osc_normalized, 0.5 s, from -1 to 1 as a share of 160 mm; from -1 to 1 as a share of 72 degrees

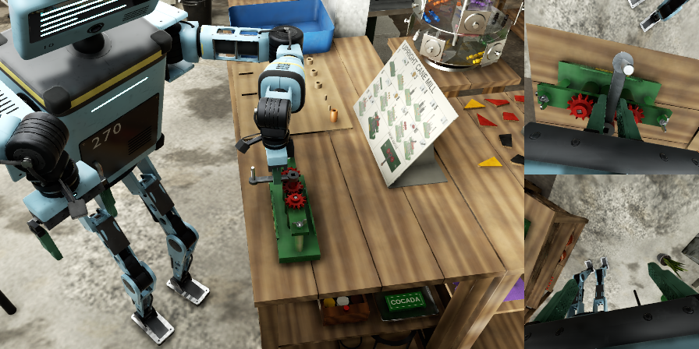R 408 -303 389, 0 0 -100, 0 -100 0, 110. L 485 170 184, 1 0 -100, -67 74 0, 18. Base. Camera 981 -477 1012, -46 54 -71, 79 61 -4

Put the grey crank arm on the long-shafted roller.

[0.000, 0.000, 0.000, 0.000, 0.000, 0.000, -1.00, 0.002, 0.001, -0.114, 0.000, 0.000, 0.000, 1.00, 0.000, 0.000, 0.000]
